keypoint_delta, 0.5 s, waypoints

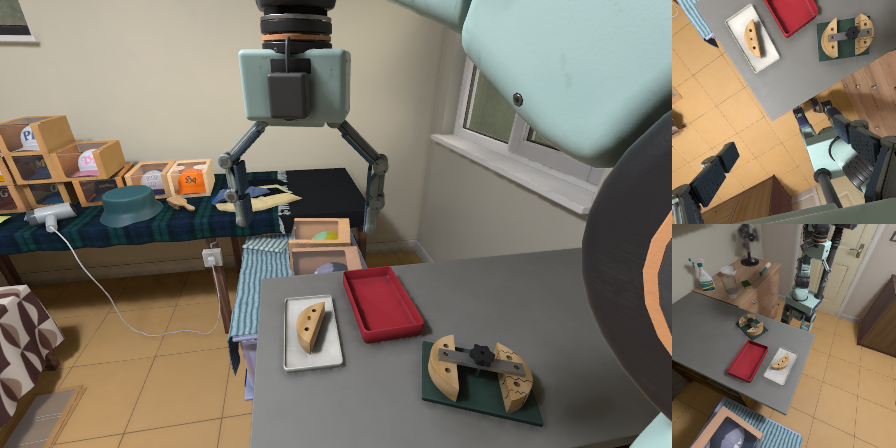R -35 173 335, 0 100 0, 99 0 -12, 136. Base. Camera 1602, 0 46 89, 100 0 0

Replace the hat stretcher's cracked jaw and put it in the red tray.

R605586542603499551394499447 B500500500
